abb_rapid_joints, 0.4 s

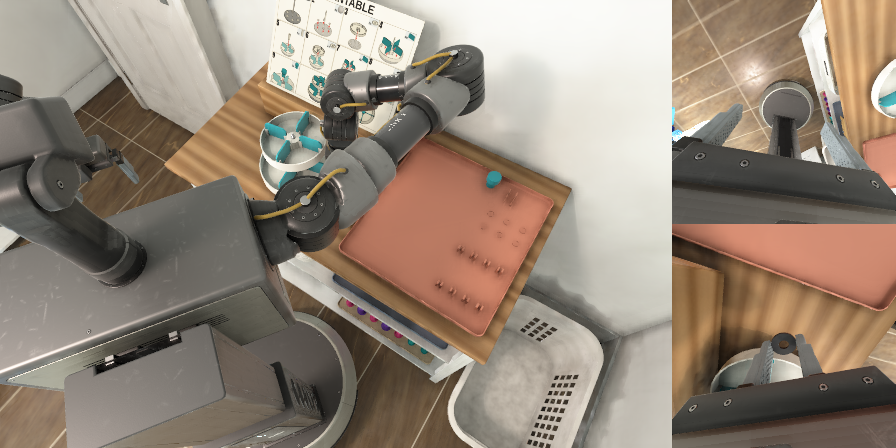R joints 99 70 -118 134 -74 -11 86, 336 -412 95, 0 0 -100, -91 42 0, 33. L joints 123 18 -94 131 -73 27 -155, 372 110 312, 0 0 -100, 0 -100 0, 110. Torso joints 752. Base. Camera -242 -226 1003, 44 -11 -89, -35 -93 -6
T_ROB_R: MoveAbsJ [99.1,70.0,-117.5,134.0,-74.0,-10.9,86.4], vmax, fine, tool0;
T_ROB_R: g_MoveTo 32.7;
T_ROB_L: MoveAbsJ [122.6,18.5,-94.3,131.0,-73.5,27.1,-154.6], vmax, fine, tool0;
T_ROB_L: g_MoveTo 110.0;
Set_torso [752.5];
Set_base [0.0,0.0,0.0];

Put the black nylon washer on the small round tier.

T_ROB_R: MoveAbsJ [120.2,63.6,-122.3,136.7,-77.3,5.2,91.4], vmax, fine, tool0;
T_ROB_R: g_MoveTo 0.7;
T_ROB_L: MoveAbsJ [122.5,18.5,-94.3,131.0,-73.4,27.1,-154.7], vmax, fine, tool0;
Set_base [0.0,-0.1,0.0];
